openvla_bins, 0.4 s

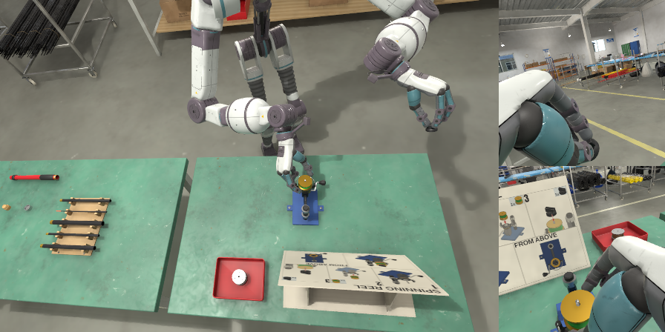R 199 55 1047, 62 67 41, -59 74 -32, 38, tips 22 17 153, 22 98 155, 9 54 86. L 557 -138 872, 35 86 37, -69 -3 72, 4, tips 22 -47 153, 31 -69 155, 6 -73 154. Base. Camera 1098, -16 -49 -86

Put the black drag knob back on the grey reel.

125 124 124 128 128 128 85 128 128 128 128 128 128 128 129 131 128 128 128 128 128 128 0 128 128 128 128 128 128 128 128 128 128 128 128
